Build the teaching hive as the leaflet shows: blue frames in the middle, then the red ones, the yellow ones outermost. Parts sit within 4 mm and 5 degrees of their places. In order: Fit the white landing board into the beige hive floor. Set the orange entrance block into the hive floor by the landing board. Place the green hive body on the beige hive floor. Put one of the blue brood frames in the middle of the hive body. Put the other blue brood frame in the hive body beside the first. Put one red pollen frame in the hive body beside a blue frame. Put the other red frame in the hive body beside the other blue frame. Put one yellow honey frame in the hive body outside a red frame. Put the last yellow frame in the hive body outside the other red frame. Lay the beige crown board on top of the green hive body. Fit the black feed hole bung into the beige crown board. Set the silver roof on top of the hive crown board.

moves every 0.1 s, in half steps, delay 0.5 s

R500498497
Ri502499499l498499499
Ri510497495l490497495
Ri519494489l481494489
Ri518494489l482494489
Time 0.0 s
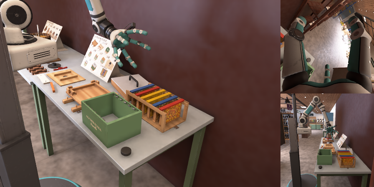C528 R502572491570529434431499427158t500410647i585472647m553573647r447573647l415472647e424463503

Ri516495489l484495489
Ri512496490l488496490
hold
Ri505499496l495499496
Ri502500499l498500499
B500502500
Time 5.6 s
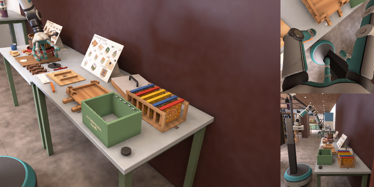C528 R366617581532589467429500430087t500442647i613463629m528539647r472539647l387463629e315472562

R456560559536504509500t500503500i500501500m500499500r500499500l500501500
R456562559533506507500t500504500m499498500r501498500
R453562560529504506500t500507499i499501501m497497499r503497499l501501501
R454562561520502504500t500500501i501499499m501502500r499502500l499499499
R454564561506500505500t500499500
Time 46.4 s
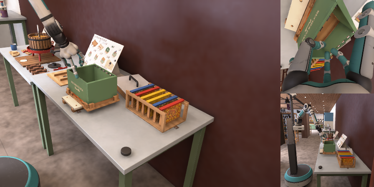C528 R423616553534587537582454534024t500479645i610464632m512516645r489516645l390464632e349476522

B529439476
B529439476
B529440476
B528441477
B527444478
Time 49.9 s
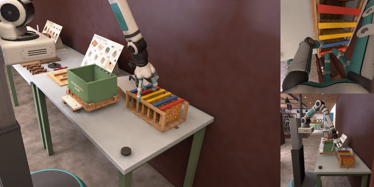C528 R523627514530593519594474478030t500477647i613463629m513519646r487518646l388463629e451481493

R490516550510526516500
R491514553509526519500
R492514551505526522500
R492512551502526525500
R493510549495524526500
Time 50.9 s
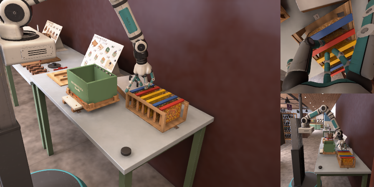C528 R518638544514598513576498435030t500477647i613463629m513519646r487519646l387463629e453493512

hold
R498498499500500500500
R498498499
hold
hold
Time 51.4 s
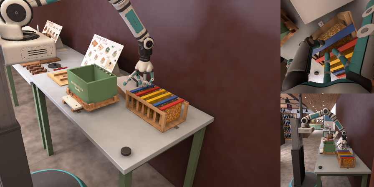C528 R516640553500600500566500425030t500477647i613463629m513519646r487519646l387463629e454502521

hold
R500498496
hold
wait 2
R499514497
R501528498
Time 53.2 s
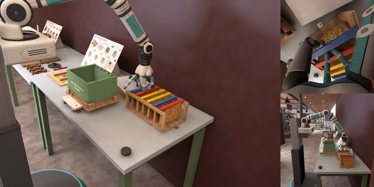C528 R517646553500600500566500425030t500477647i613463629m513519646r487519646l387463629e456507522

Rt500504498i499500501m498498498r502497498l501500501
Rt500507498i496501503r501498498l504502504
R498494499i495502504m500499498r500498498l506502505
R499476497t500505498i495502504m501498499l506502505
R499454497i494502505l506502505
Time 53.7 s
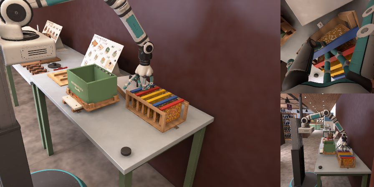C528 R517646553500600500566500425021t500480647i613463629m511514647r490514647l387463629e456507522

R499432497m501497499l505502504
R496416498500502500500
R498408499i497501502r500496499l503501502
R498410499
R489424499
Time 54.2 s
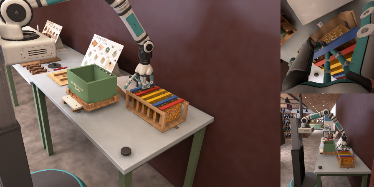C528 R517643553500600500566500425019t500482647i608465633m510515646r490515647l393465634e456506522

R474436499
R450442503
R425442505
R412442505
R407444505
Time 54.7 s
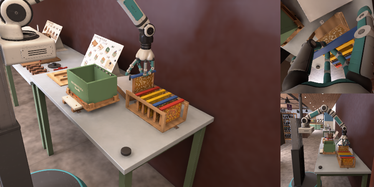C528 R516621553501600500565500424019t500482647i602467638m510515646r490514647l398467638e449491518

R404448508
R401454509
R399464513
R397474514
R395484517
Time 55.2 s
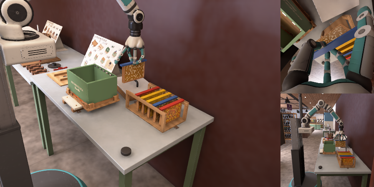C528 R498605554501600500565500424019t500482647i602467638m510515646r490514647l398467638e436474516

R394492519
R395504522501498503500
R397512523
R401518523
R408522522
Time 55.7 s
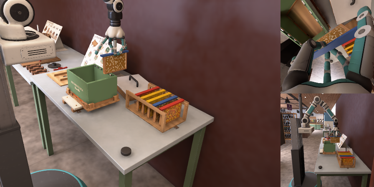C528 R471595558501600500565499424019t500482647i602467638m510514646r490514647l398467638e418460513

R431526516
R456534508
R479552502
R495570497
R501580498
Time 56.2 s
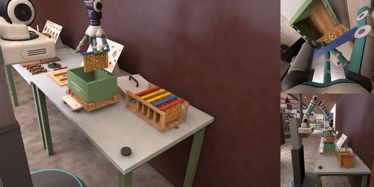C528 R442599565500600500566500425019t500482647i602467638m510514646r490514647l398467638e405456514

R501580498
R499566497
R500546496
R500522496
hold
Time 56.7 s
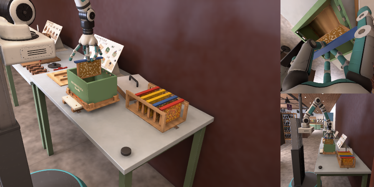C528 R434613568500600500566500425020t500482647i602467638m510514646r490514647l398467638e407460524

hold
hold
hold
R501502498
R503508499
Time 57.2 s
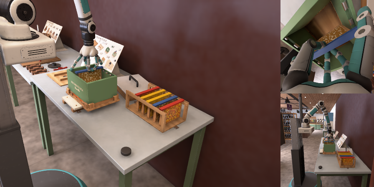C528 R434627568500600500566500425020t500482647i602467638m510514646r490514647l398467638e413470534

R503512499500498500500
R499514497
R499512497
R499510497t500503499m501498500r499497499
Rt500501500m500499500r500499500
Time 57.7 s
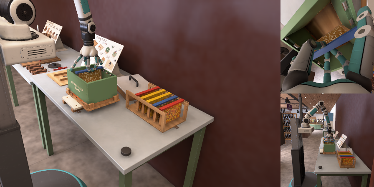C528 R434628568500600500566500425020t500482647i602467638m510514646r490514647l398467638e413470534

Rt500499500m500501500r500501500
Rm500501500r500501500
Rm501501500r499501500
Rt500499500m501501500r499501500
Rt500498500m501501500r499501500
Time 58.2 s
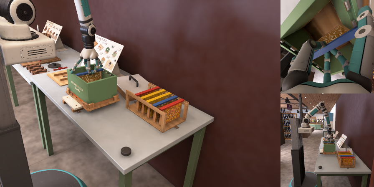C528 R434631568500600500566500425020t500481647i603467637m510515646r490514647l397467637e415473537

Rr499501500
Rt500499500i498500501
hold
Ri498501502
hold
Ri497501502l502500501
R502496496i497500502r499501500
R504482495501500498500t500498500i498500501m501502500r498502500l502501501
R513468491503502497500i498500501
R537462482510504492500i504499497r498502500l496499497
R561462473517504486500i508498494m501501500l493498495
R580464466520506481500t500500499i510497493l492497495
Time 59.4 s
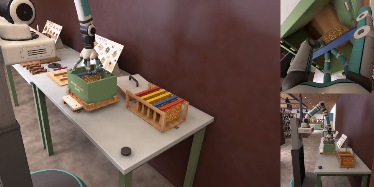C528 R434631568500600500566500425025t500478647i603467637m511516647r489516647l397467637e415473537

R587466465521508479500i508498494l494498495
R571474471517506482500i505498496m501500500l494498495
R552482478511504485500
R546486482509502486500i501500499
R545486479509502486500i501500499
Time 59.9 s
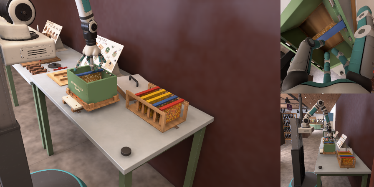C528 R442624565506600508565502424030t500476647i604466636m512518647r487519647l396467636e415467529

R556482473508504484500
R580480466507504479500
R596482459507506479500i502499498
R600490456504506482500
R598498455498504486500
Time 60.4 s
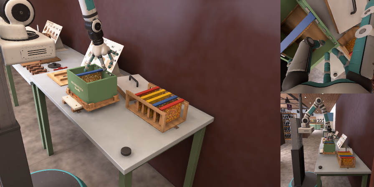C528 R460617559522595521562503421030t500477646i612463630m513518647r486519647l388464630e419463519

R598504455494504489500i501500499
R596510454493502492500
R595520451491502496500
R593528451489502504500
R593532452486500511500i502499498
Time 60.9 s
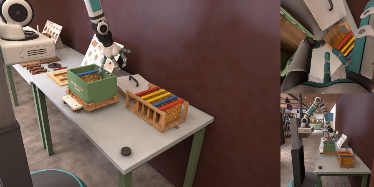C528 R483613550539589526558498419030t500477646i612464630m514518647r486519647l388464629e425464512

R591538452483498517500
R587542450485496524500
R585542449486496526500i501500499
R581542454487496529500
R574540459487494529500
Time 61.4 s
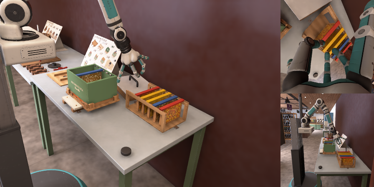C528 R510618538542589518557490418030t500477646i611464631m514518647r486519647l388464629e439472508

R564536466490494526500
R555532471492496523500
R542526475495498515500
R532522479498498510500
R518512489
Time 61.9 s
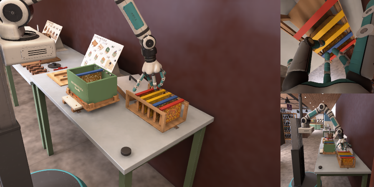C528 R533630525520598506562492422030t500477646i613463629m514518647r486519647l388464629e456492504

hold
hold
hold
hold
hold
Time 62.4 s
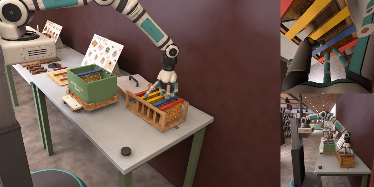C528 R547639517500600500566500425030t500477646i613463629m514518647r486519647l388464629e466516501

hold
R499496502
hold
R497498501
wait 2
R497512501
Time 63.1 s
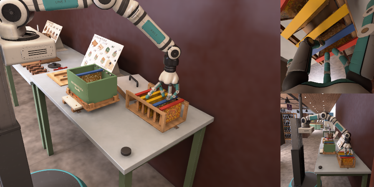C528 R548640516500600500566500425030t500477646i613463629m514518647r486519647l388464629e466518500

R497526503500502500500
R495530502
R496522500
R498510499
R498502499
hold
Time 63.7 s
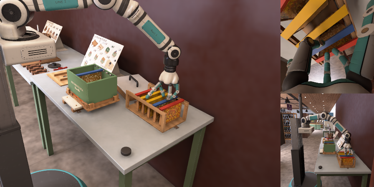C528 R548641517500600500566500425030t500477646i613463629m514518647r486519647l388464629e467519501

Rt500501500m499499500r502498499
Rt500504500m497496500r504495499
hold
Rt500504500m497496500r503496500
Rt500504500m497496500r503496500
Rt500505500m497496500r500499500
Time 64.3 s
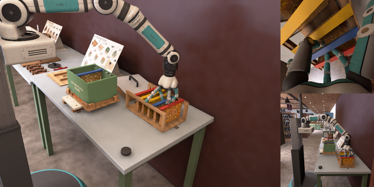C528 R548646517500600500565500424030t500477646i613463629m514518647r486519647l388464629e467523501

Rt500502499i499500501m498498499r501498499
Rt500503498i496501504m498497498r501497498l504501504
R498494499i495502505l506502505
R498478499m499497498
R498456499i497501503m500498498
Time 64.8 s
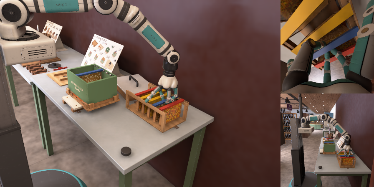C528 R548646517500600500565500424020t500481647i613463629m510514647r490515647l388464629e467523501

R497434501r501498499l505501503
R496418500
R498410499
R496412498i499500501r500498499l502501502
R490426502
R479440508
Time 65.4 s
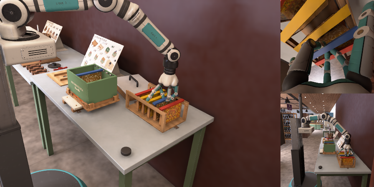C528 R548642517500600500565500424019t500481647i608465633m509514647r490514646l394466635e467519501

R455452517
R431458525
R413462530t500503498m501498500r500497499
R407464534
R404466535
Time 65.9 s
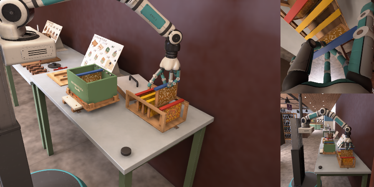C528 R547620517500600500565500424020t500481647i607465635m510514646r490514646l398467637e462503500

R404466535
R404468535
R404472535
R404474535
R404476535
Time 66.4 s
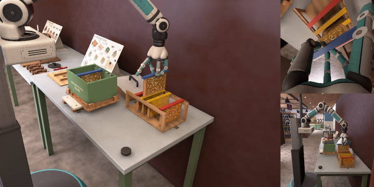C528 R529609525501600500565499424020t500481646i606465635m510514646r490514646l398467638e451484503

R403478534
R402482536
R404484537
R404488537
R404492537
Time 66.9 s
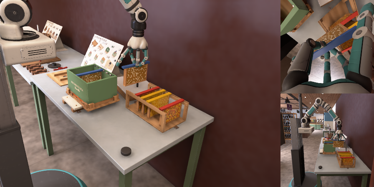C528 R502601535501600500565499424020t500481646i606465635m510514647r490514646l398467638e434468506

R403496539
R403498539
R405502538
R411508536
R420514531
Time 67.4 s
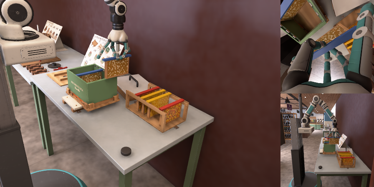C528 R476597546501600500565499424020t500481646i606465635m510514647r490514646l398467638e418459508

R440524521
R464538512
R485558504
R497572501
R501580498
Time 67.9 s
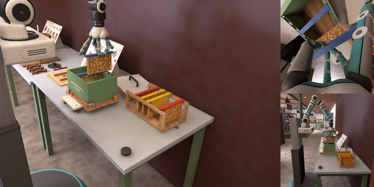C528 R450598557501600499565499424020t500481646i606465635m510514647r490514646l398467638e407455511

R500578496
R500562496
R499542497
R499520497
R500504496
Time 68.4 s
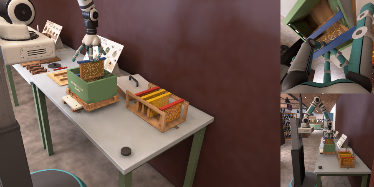C528 R440611561500600499565499424020t500481646i606465635m510514647r490514646l398467638e410460521

hold
hold
hold
hold
hold
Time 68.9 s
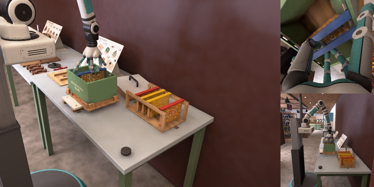C528 R440627561500600500565500424020t500481646i606465635m510514647r490514646l398467638e417469531

R500498496
hold
hold
hold
R502504496
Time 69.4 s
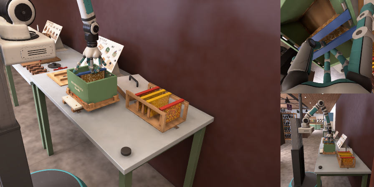C528 R440627561500600500565500424020t500481646i606465635m510514647r490514646l398467638e417469531

R503508497
R501512498
R499514497
R499514497
R501510498r500498500
